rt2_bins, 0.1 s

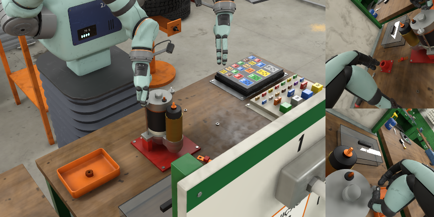R 421 -51 180, 0 -1 -100, 70 -71 1, 6, tips 15 26 90, 15 53 92, 6 37 56. L 444 213 252, 0 0 -100, -77 64 0, 81, tips 13 10 103, 18 -89 104, 3 -90 105. Base. Camera 1133 -520 795, -64 48 -60, 62 79 -3

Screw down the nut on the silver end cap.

0 128 128 128 127 128 169 235 128 128 128 128 128 128 128 128 129 128 128 128 128 128 128 0 128 128 128 128 128 128 128 128 128 128 128 128
